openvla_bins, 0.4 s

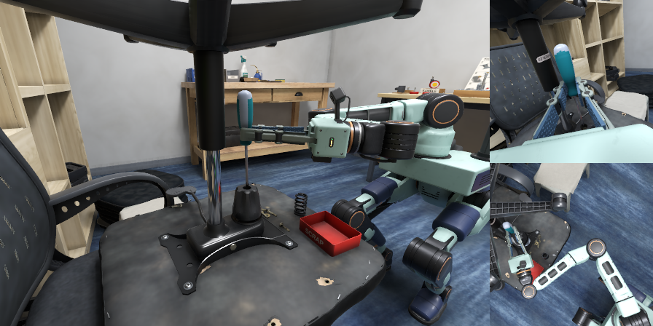R 15 -63 489, -99 -7 15, 16 -33 93, 21. Base. Camera 886, 0 -94 -33

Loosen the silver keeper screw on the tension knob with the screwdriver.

127 137 132 129 124 125 0 128 128 128
